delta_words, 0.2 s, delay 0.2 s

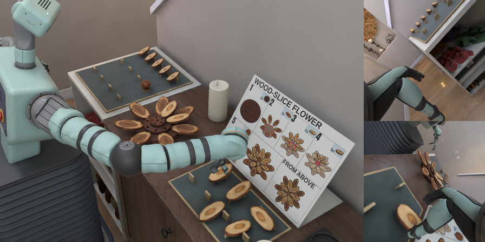R 104 911 930, 19 97 13, -53 -1 85, 70, tips 13 -2 105, 18 80 105, 4 81 105. L -692 1007 1628, 0 100 0, -85 0 -52, 81, tips 13 10 103, 18 -89 104, 3 -90 105. Base. Camera 1816, -1 62 78, 100 1 0

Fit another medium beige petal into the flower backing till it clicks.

R right 8 down 30 away 4 tipnear 1 close 13t500507500i500493500m500492500 L right 0 tipaway 0t500500500
